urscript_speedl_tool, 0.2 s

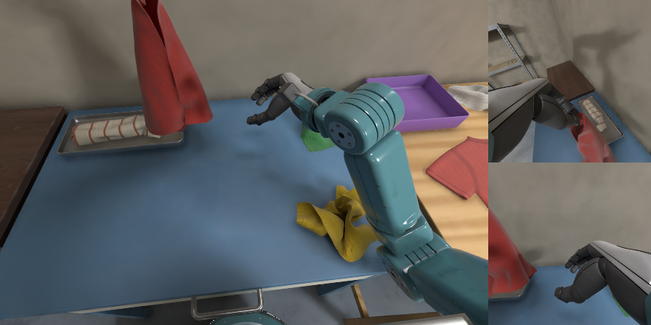R 23 310 357, -69 68 23, 22 -10 97, 44, tips 15 18 124, 21 76 126, 4 77 125. L -142 94 345, -8 91 42, 99 1 17, 0, tips 14 -36 126, 21 -50 126, 4 -51 126. Base. Head -6 54. Camera 1262, 0 81 58, 100 0 0

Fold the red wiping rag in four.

speedl(in_tool([0.026, 0.002, 0.025, -0.09, 0.18, 0.26]), a=5) # right
rq_move(139) # right
set_thumb([0.000, 0.000, 0.000]) # right
set_index([0.000, 0.000, 0.000]) # right
set_middle([0.000, 0.000, 0.000]) # right
speedl(in_tool([0.010, -0.014, 0.010, -0.02, -0.14, -0.63]), a=5) # left
rq_move(255) # left
set_thumb([0.000, 0.000, 0.000]) # left
set_index([0.000, 0.000, 0.000]) # left
set_middle([0.000, 0.000, 0.000]) # left
set_base([0.000, 0.000, 0.00])
set_head([0.00, 0.00])
